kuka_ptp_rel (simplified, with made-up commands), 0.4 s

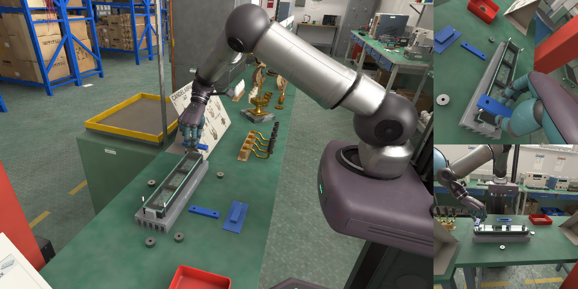R joints 3 64 -44 75 -110 -90 35, 548 -141 937, 0 2 -100, 9 100 2, 17, tips 15 29 124, 24 61 126, 7 62 125, -10 42 56, -22 41 51. Torso joints 752. Base. Camera 258 587 1376, 24 -84 -49, -95 -30 4

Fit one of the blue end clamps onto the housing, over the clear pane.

PTP_REL {A1 0.35, A2 0.93, A3 0.18, A4 -1.35, A5 -0.52, A6 -0.54, A7 -0.67}
GRIP(2.7)
